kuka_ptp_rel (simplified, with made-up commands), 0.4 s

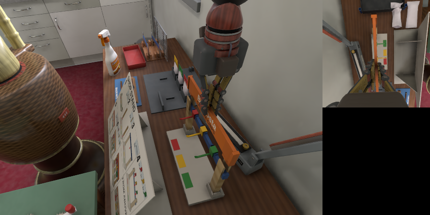R joints 6 36 21 66 -1 57 63, 747 -71 921, 0 -1 -100, -93 -37 0, 7. Torso joints 191. Base. Camera 694 -404 1253, -15 69 -71, 99 16 -5

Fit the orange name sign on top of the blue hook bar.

PTP_REL {A1 -0.01, A2 0.54, A3 0.10, A4 -0.28, A5 0.00, A6 -0.34, A7 0.02}
GRIP(0.0)
